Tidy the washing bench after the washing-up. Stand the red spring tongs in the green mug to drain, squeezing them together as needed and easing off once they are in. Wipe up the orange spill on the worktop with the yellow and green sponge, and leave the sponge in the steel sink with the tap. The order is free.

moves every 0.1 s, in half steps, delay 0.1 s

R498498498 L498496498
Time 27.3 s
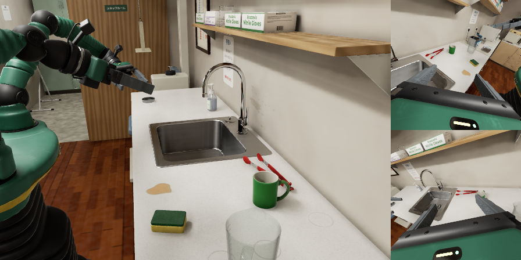C520 R462539451567545559563508423110e364516354 L435567572562541432426499432110e358502560

R498502498 L498502498
R498514498e500518500 L498516498e500518500
R498532500e500536500 L498532500e500536500
R498546500e500544500 L498544500e500546502
R498548500e498542500 L498548500e502546504
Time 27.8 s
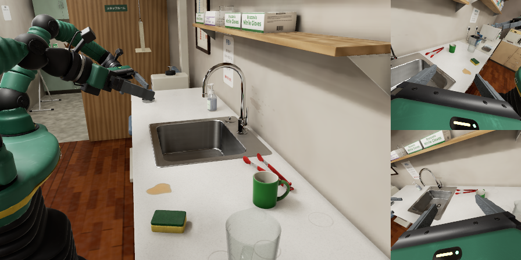C520 R462545451567545559563508423110e364519354 L435573572562541432426499432110e358506560

R496546498e496542500 L496548498e502544502
R496540498e498542500 L496540498e500542500
R498538498e500542500 L498536498e500540500
R498534498e502542500 L498532498e500540498
R498524498e504540500 L498522498e498536496
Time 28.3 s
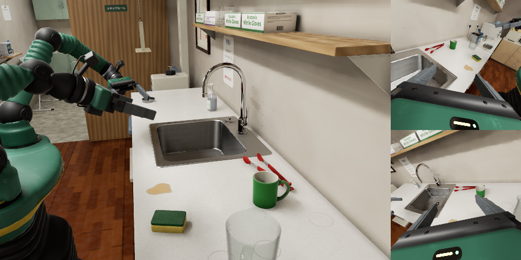C520 R462557451567545559563508423110e363531354 L435585572562541432426499432110e358517560

L498508500
hold
hold
hold
hold
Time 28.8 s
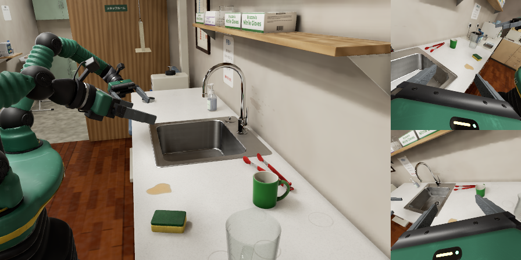C520 R462559451567545559563508423110e364536354 L435587572562541432426499432110e358522560

R502508496500504502480
R508522495498510504500e499480514
R515540491495518508500e500464528
R523556488493526512500e503448542
R527568484493530516500e512438557
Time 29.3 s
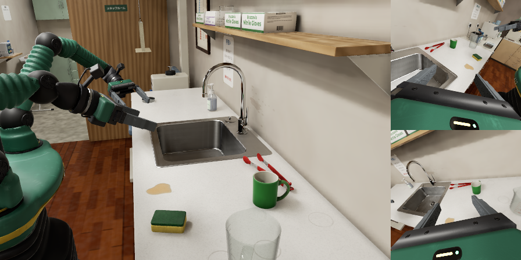C520 R465566450570550551555508417090e364532357 L435587572562541432426499432110e358522560

R527572484493532516500e524438562
R527572484493534516500e540444563
R525574484491534515500e554452564
R521580481491534515500e555450576
R515584481491534515500
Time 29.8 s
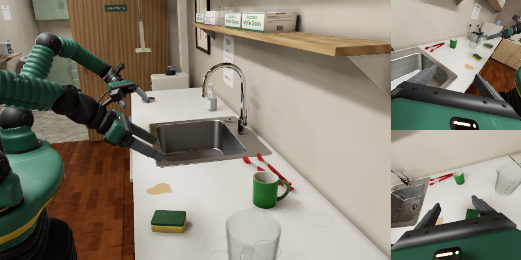C520 R473586446573563526527508404090e372517372 L435588573562541433427499432110e358522560

R506588478491534515500
R500588478491534513500
R495574480493530512500
R495556484495524510500e539490573
R495548484495520510500e561512510
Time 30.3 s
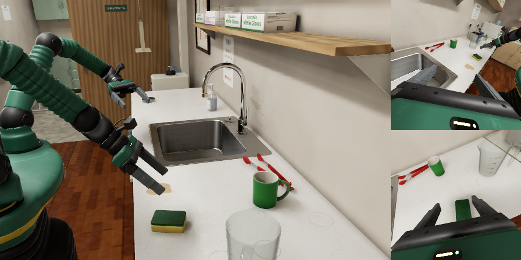C520 R475609441568573501498503400090e383505402 L435588573562541433427499432110e358522560

R495542484495516508500e563518492
R497532486498512506500e547516493
R497516492
hold
hold
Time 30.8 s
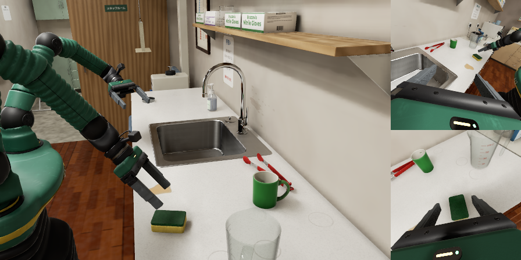C520 R474618439564576492487500401090e395508403 L435588572562541432426499432110e358522559

hold
hold
hold
R498496496
R498494496
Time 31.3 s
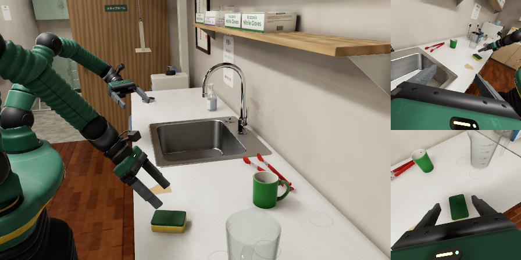C520 R474617439564576492488500401090e395508403 L435588573562541432426499432110e358522560

hold
hold
R500500496
R502514496
R506532496
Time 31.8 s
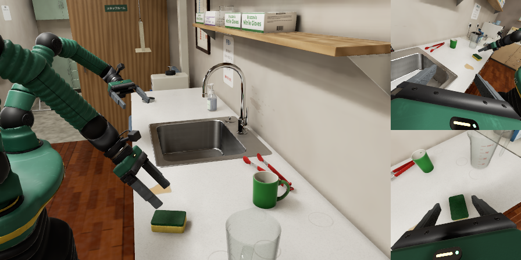C520 R474618439564576492488500401090e395508403 L435588573562541432426499432110e358522560

R512558497
R516572495500500502500
R512568495
R506552496e561550482
R502532498e541538487
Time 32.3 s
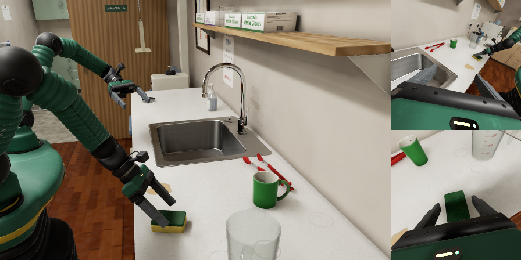C520 R478634438563577492488500401090e414520397 L435588572562541432426499432110e358522560

R498518498
R498508498
L498496498
hold
R498496500500500498460
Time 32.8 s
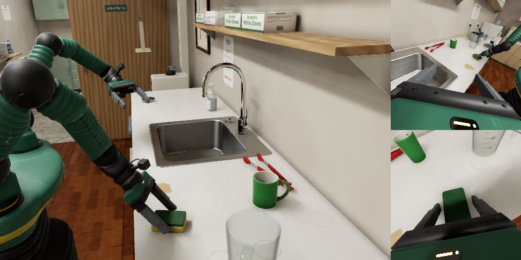C520 R478638438563577492488500401090e420525395 L435588573562541432426499432110e358522560

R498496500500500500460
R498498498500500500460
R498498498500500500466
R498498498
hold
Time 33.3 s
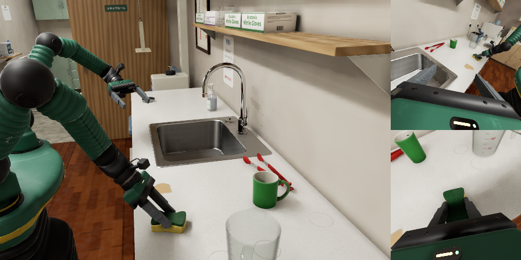C520 R478637438564577492488500401042e420525396 L435587573562541432426499432110e358522560

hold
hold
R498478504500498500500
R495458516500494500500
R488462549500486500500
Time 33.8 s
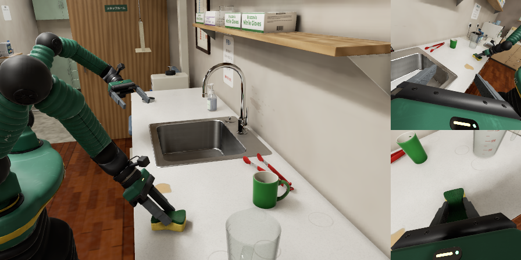C520 R478635439564577492489499401042e418524396 L435588572562541432426499432110e358522560

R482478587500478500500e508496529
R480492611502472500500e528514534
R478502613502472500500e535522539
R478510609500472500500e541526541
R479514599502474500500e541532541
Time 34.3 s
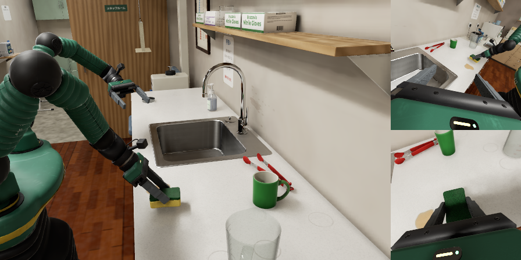C520 R473632464564577506510500401059e420522405 L435588573562541432426499432110e358522560

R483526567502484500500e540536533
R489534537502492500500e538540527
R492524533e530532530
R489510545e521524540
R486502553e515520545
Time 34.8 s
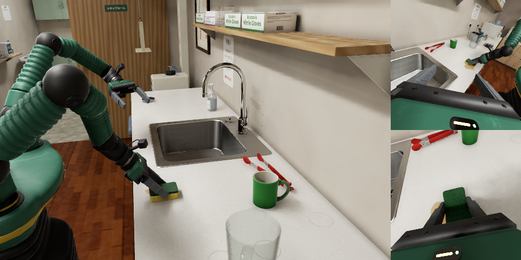C520 R470638480563577513520500402053e429531414 L435587572562541433426499432110e358522559

R486500559500500500500e513518547
R486500561e513520547
R486500559e511522545
R484500557
R478500551
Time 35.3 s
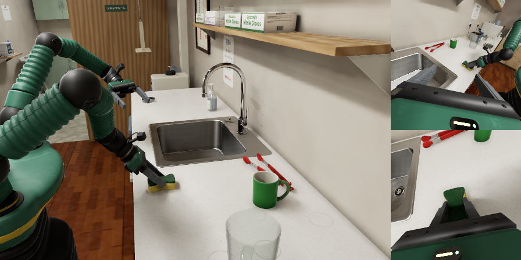C520 R466638496563576512520499402042e432536426 L435588573562541432426499432110e358522560

R466498526
R458500497
R472500466e499492480
R494500445
R507502434
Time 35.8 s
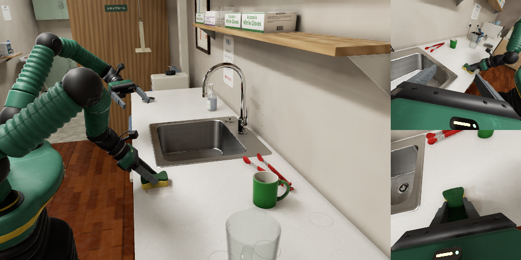C520 R460638497563576513521500402042e432536431 L435588573562540432426499432110e358522559

R511502433
R513500433
R513496433e488484449
R512468439e468464444
R510438447e442440446
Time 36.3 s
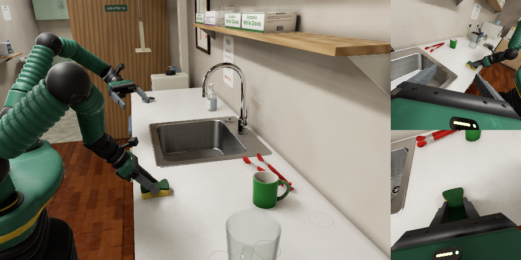C520 R462638482563577514521500402042e429531419 L435588573562540432426499432110e358522559

R505432458e435440459
R502448472
R501472484
hold
R500496498
